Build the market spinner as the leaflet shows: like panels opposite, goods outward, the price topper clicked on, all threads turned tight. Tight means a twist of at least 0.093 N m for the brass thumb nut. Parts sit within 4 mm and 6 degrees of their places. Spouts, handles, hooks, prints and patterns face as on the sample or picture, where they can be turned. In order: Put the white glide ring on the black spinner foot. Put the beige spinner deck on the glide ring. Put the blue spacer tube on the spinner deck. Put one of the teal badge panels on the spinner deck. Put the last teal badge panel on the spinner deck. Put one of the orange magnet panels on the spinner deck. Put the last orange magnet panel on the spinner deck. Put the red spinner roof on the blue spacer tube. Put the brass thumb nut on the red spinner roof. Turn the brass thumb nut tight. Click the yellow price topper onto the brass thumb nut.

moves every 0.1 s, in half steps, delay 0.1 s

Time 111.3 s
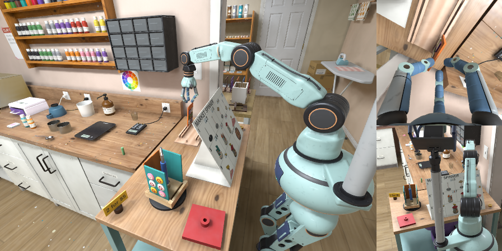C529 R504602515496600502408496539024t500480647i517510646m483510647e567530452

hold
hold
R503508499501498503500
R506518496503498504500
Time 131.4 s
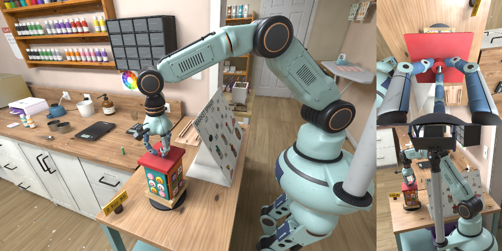C529 R477595376500600500449500586024t500480646i517510646m483510646e560509388

R500498500
R501496498
hold
hold
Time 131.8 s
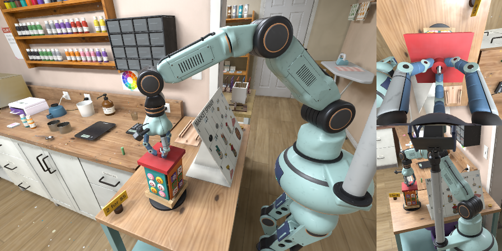C529 R476595376500600500449500586024t500480646i517510646m483510646e560509388

Ri480488488m518488489
hold
hold
R500502500500502500500
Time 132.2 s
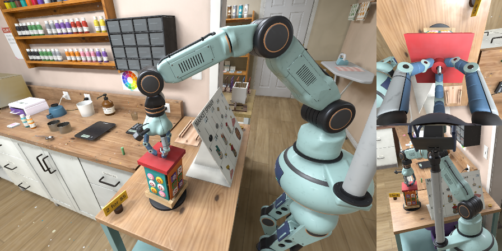C529 R476595376500600500449500586024t500480646i517510646m483510646e560509388

R500504500
R500508500
R499508497
R501508498
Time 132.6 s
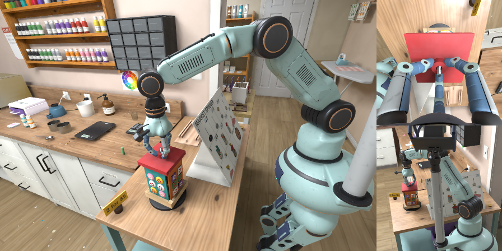C529 R476596376500600500450500587024t500480646i517510646m483510646e560509388

R501510498
R501510498
R498510499
R500498500
